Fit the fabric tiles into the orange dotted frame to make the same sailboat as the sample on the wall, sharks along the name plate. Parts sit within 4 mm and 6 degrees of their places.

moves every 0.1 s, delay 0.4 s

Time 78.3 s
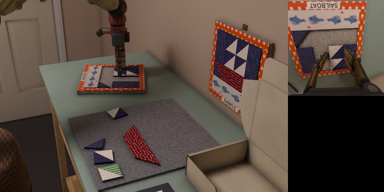C527 R472650610501599510500490599063e416536522

R498488453512513492500
R498490451513513493503
R499492447513513494500
R499493444511514495500
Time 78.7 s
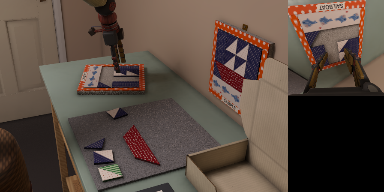C527 R472641596515596524512474596063e407520505

R498494442508514498500
R498496442506514501500
R499498441504515502500
R499499440502515503500
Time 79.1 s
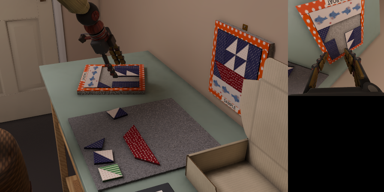C527 R472637575531587537525455585063e396510486

R500498439501515504500
R500498438501515504500
R500499438500516504500
R500500438500516504500
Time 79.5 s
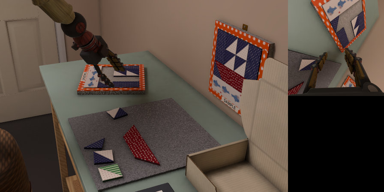C527 R471636554540583539539446574066e387506472

R500500438499516505500
R500501438497516507500
R500502439495515510500
R501503440494515512500
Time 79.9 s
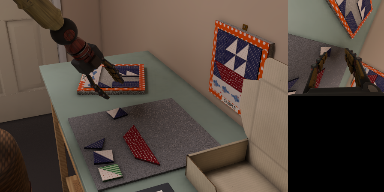C527 R470636527544584532559446560066e379503461

R500504443494515514500
R499505447494514515500
R499506450495513516500
R498508453495512516500
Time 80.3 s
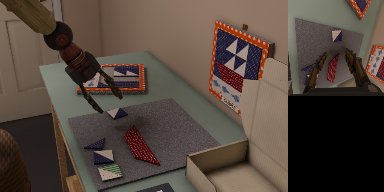C527 R470637506543588522573452548066e373502456

R498510457495511516500
R498511462496510515500
R499514470497508512500
R499515477497506509500
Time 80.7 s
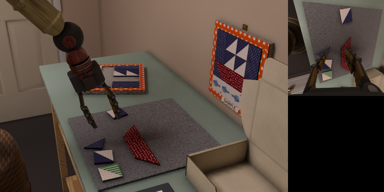C527 R469640481525596508591474532066e377501456

R499514486498503506500
R500509494499502503500
R499504499
hold
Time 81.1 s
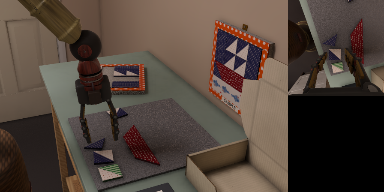C527 R469644467507600502598492521066e389502456

hold
hold
hold
hold
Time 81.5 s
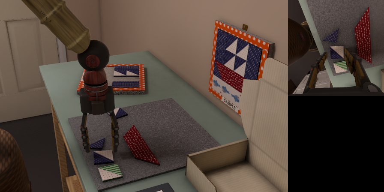C527 R469650462500600500599500516066e395504456

hold
R499499500
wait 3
R502503497
R503507496
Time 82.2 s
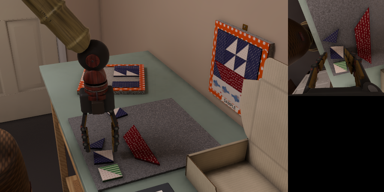C527 R469650463500600500599500516066e395504456

R503509497
R501508498
R499508499
R498508499
R499506500
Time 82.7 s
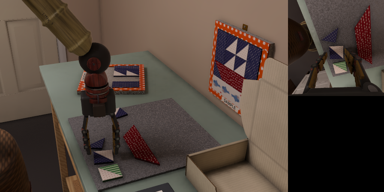C527 R470652462500600500599500516066e397505456

hold
hold
R499498499500500500484
hold
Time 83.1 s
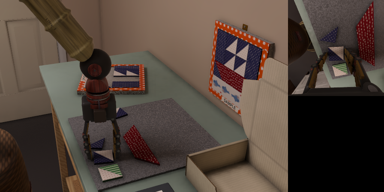C527 R470656462500600500599500516066e401506456

hold
hold
hold
R499499500
hold
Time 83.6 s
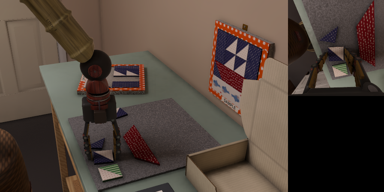C527 R470656462500600500599500516064e401507456

hold
R499498500500500500490
R499493500
R499487501500499499500
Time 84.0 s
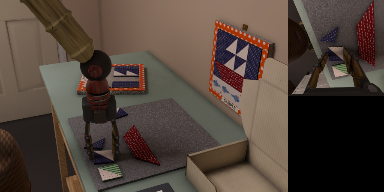C527 R470656462500600500599500516056e401507456

R500479505500496497500
R501473510500493495500
R502471517501490492500
R502474521501487490500
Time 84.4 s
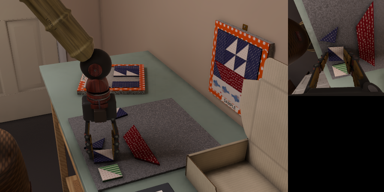C527 R470655462500600500599500516056e401506456

R503479524501485489500
R503483525501484489500
R504486526501484489500
R503488526500484489500
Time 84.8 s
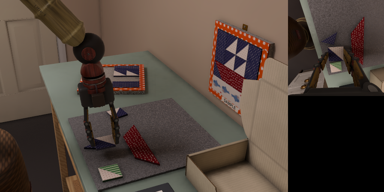C527 R470645467509600501596491527056e390503456

R503489526500483490500
R503490527500483490500
R503492527500483490500
R503492527500483490500
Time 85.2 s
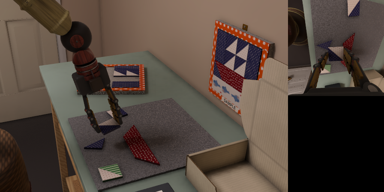C527 R472639476523597504586478546056e379501456

R503493528499483490500
R503494529499483491500
R503495529498482491500
R504494529498482491500
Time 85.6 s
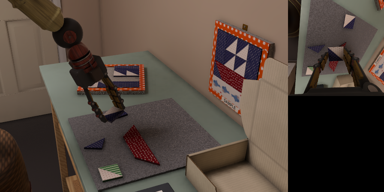C527 R474635489536592511566466567056e374501456

R503495530497482492500
R503496531497482493500
R503497532495482495500
R503497532494482496500
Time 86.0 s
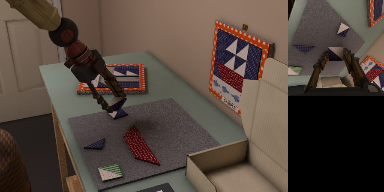C527 R475633502545587519542461582056e373501456

R503497532494482496500
R503497532495482495500
R503497532495482495500
R502498532494482495500
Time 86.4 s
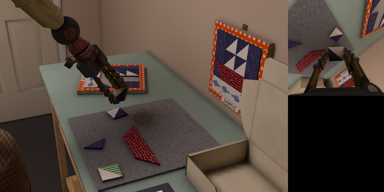C527 R477632515546585525516464592056e377502458

R502498532494482494500
R502499531494483494500
R502498531494483494500
R503498531494482494500
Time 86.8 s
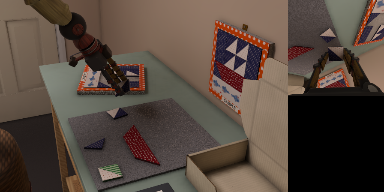C527 R479632528545584530489472595056e382503463

R503498532495482494500
R503499531495482494500
R502500531493483496500
R502500530491483497500
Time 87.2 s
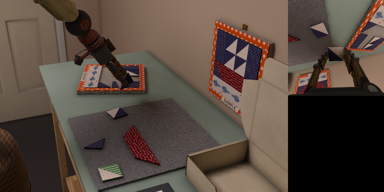C527 R480632542544584533463483591056e387504468

R503500529491483498500
R503500528491484499500
R502501527490484500500
R502501527490484501500
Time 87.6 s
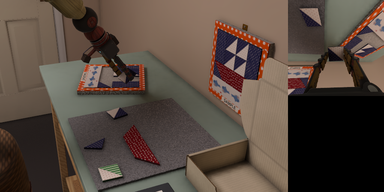C527 R481633555540584536440495580056e392506475

R502502527490484502500
R503503526490484502507
R503504525489484502500
R502504524489484503500
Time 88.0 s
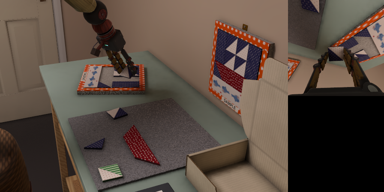C527 R483634567533589532422506563056e399509483

R502505523489485503500
R503506523490485504500
R502509523490485504500
R502511522489485505500
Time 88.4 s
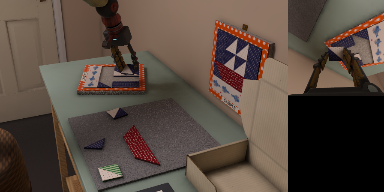C527 R484636579522595524409511541056e406514494

R502513520490487505500
R501515518491488505500
R501517513494491504500
R501517509496493503500
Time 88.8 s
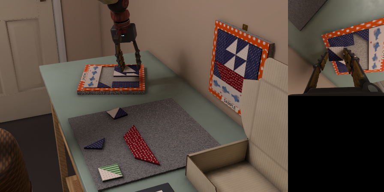C527 R485640589512599512402510518057e414522506

R500513504498496502500
R499507501
hold
hold
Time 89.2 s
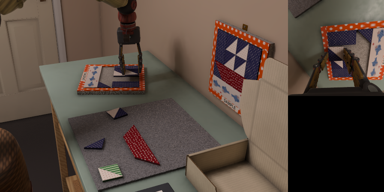C527 R485647596504600501400504501057e421534518

hold
hold
R500502499499500501500
R500505500499500503500
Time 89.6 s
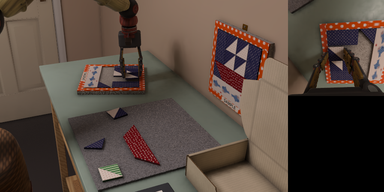C527 R485651597502600500400502499057e423538521

R500507500
R500505499
R501502498
R501501498
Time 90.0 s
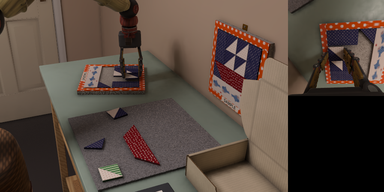C527 R485651597501600499400501499057e423539521

R501500498
R500500499500500500510
R500499499500500500506
hold
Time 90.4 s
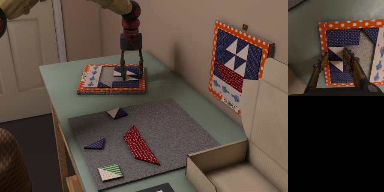C527 R486654598500600499400500499057e425541522

hold
hold
R499498498
hold
hold
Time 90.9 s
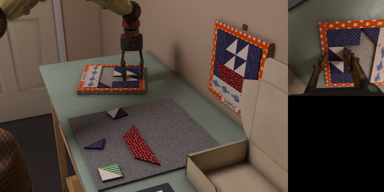C527 R486654598500600499400500499057e425542522

hold
hold
hold
hold
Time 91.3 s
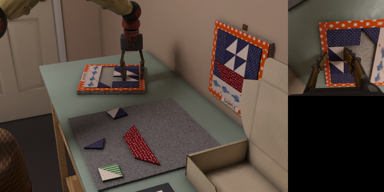C527 R486655598500600499400500499063e425542522

R499498498
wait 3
R499492498
R499486497501501499500
R498479495504502497500
R497476491507503495500
R498475487510504492500
R497478484512506491500
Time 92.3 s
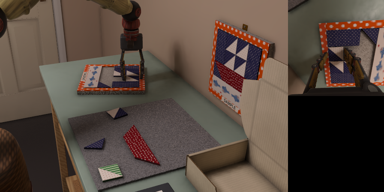C527 R486653597500600499400500499063e425541522

R497483482513507490500
R496485481514507491500
R496488478514508491500
R496488476514509492503
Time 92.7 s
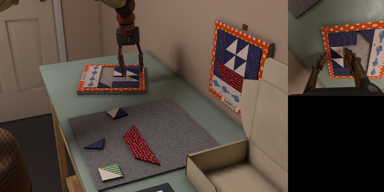C527 R486645594509599510400509505063e419531514

R495490473513510492503
R494491470513511494500
R492494464511512497500
R493495458508514501500
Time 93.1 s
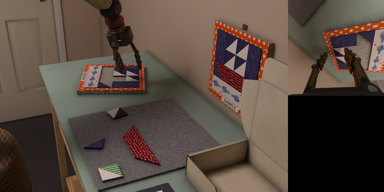C527 R485639585524593528404520519063e410519500

R492497454506516504500
R492499453505517506500
R492500453503517507500
R492501454501516508500
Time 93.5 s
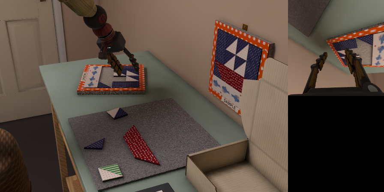C527 R482637572536585538410521539066e401512488

R493502460497514510500
R494503466494512512500
R496504470492511514500
R496506472491510515500
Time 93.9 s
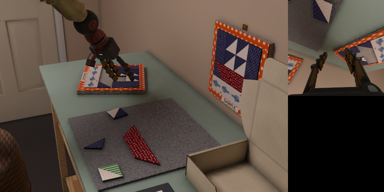C527 R479637553538586535421511560066e394507477

R495506474491509515500
R495507476491509514500
R495509478491508513500
R496512481491507512500
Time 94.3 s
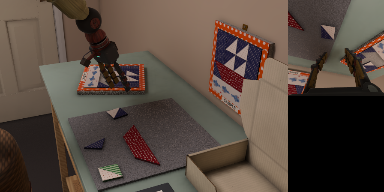C527 R477639539528594522431503573066e394506474

R497514485492506511500
R498515489494504508500
R498512492497502505500
R498508495499501502500
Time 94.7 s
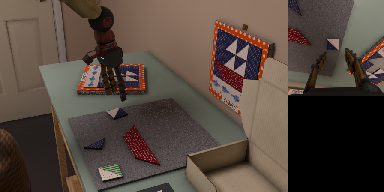C527 R475642530510599508440500580066e400507476

R499503498
hold
hold
hold
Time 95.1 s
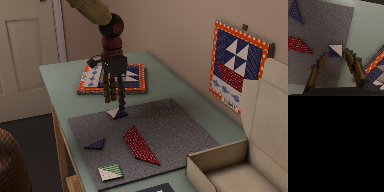C527 R474649526500600500445500583066e407510480

R500507498
R501515498500501500500
R501517498
R501511499
